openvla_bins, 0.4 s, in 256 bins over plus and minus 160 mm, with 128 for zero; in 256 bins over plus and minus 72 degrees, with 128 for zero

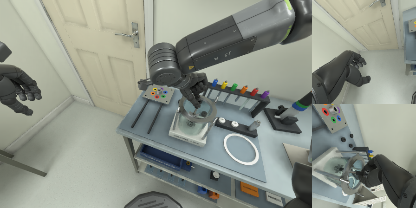R 150 -7 434, 55 73 40, 35 -64 68, 3, tips 16 34 124, 16 59 125, 6 45 63, -10 43 56, -22 42 51. L -326 -3 322, -2 67 74, 30 71 -64, 39, tips 15 -20 125, 21 -74 126, 4 -74 125, -12 -75 122, -27 -77 109. Base. Head -13 41. Camera 1302, 3 -67 -74

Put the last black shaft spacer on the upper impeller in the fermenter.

128 131 131 129 128 128 0 128 128 128 128 128 128 128 128 128 128 128 128 128 128 128 128 128 128 128 128 128 106 128 128 128 128 128 128 128 128 128 128 128 128 128 128 128 128 128 128 128 128
